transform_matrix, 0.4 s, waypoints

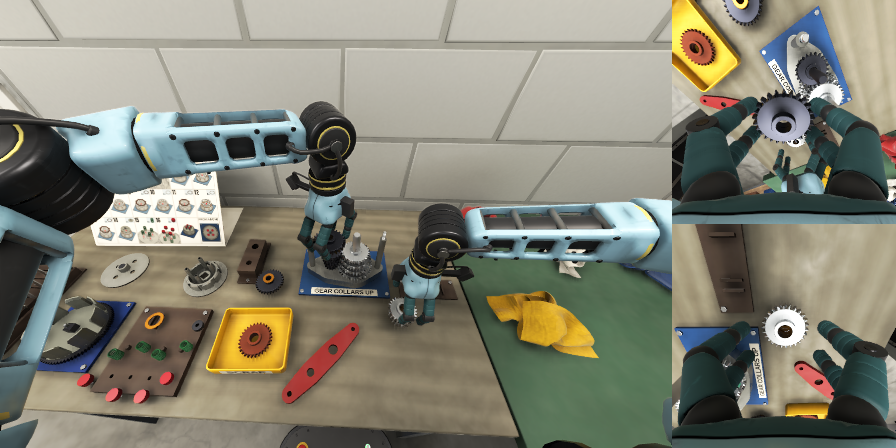R 363 -172 92, 1 0 -100, -100 8 -1, 70, tips 19 -43 131, 19 43 131, -19 43 131, -19 -43 131. L 442 -2 212, 0 0 -100, 80 -60 0, 52, tips 19 34 130, 19 -34 131, -19 -34 131, -19 34 131. Base. Head -2 45. Camera 136 -4 561, 71 -3 -70, -4 -100 0
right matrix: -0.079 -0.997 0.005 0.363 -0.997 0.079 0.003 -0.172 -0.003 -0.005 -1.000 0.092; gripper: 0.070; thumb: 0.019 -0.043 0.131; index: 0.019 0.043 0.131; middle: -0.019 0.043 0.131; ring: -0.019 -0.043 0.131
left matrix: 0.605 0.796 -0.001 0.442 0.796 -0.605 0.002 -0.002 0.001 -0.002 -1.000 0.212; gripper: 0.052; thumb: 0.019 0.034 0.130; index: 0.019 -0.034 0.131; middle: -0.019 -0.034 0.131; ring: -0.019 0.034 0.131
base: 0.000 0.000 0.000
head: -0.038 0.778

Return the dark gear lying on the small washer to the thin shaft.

right matrix: -0.079 -0.997 0.006 0.362 -0.997 0.079 0.002 -0.170 -0.002 -0.005 -1.000 0.049; ring: -0.019 -0.044 0.131
left matrix: 0.310 0.951 0.000 0.498 0.951 -0.310 0.004 -0.005 0.004 -0.001 -1.000 0.194; gripper: 0.037; thumb: 0.019 0.023 0.129; index: 0.019 -0.017 0.128; middle: -0.019 -0.018 0.128; ring: -0.019 0.017 0.128
